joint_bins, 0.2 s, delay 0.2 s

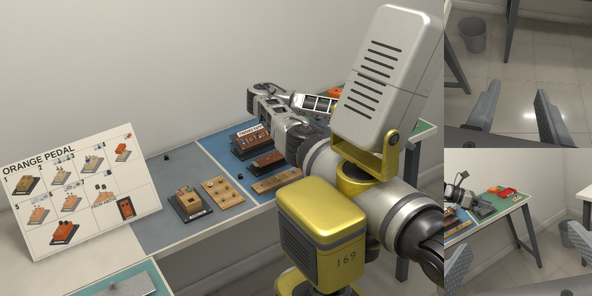R joints 11 32 27 143 -83 82 -12, 338 -171 307, 49 84 -23, 86 -50 -3, 110. L joints 83 84 -90 137 -136 55 59, 437 277 163, 73 -10 -67, -14 -99 0, 40. Torso joints 432. Base. Camera -492 -619 982, 31 79 -53, 89 -44 -14

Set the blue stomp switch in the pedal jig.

128 128 129 128 128 128 128 255 128 128 128 128 128 128 128 92 128 145 129 143
